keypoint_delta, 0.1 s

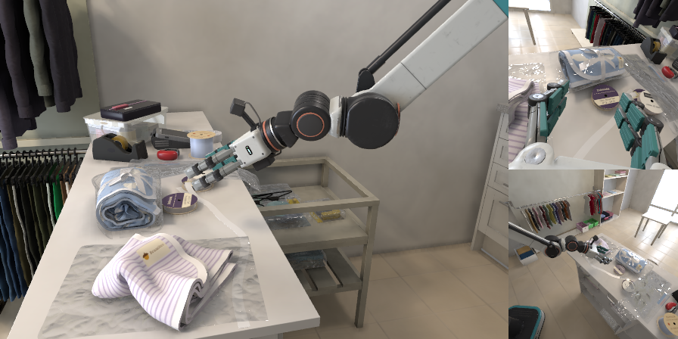R -96 305 793, -80 53 29, 34 0 94, 83. Camera 429, 0 36 93, 100 -1 0

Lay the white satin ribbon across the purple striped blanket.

R513512540500501503503501502
